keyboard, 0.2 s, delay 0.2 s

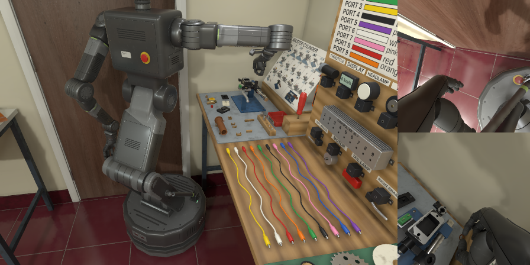R 338 517 1420, 9 100 3, -29 0 96, 2, tips 18 34 106, 19 58 108, 6 44 64, -10 42 57, -22 41 52. L -481 952 1218, 43 83 -35, 76 -54 -35, 96, tips 15 12 123, 21 -106 124, 4 -106 125, -13 -107 122, -28 -104 102. Base. Camera 1484, 0 54 84, 100 0 0

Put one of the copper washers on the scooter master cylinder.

R> a14 r4 w6 e10 x2
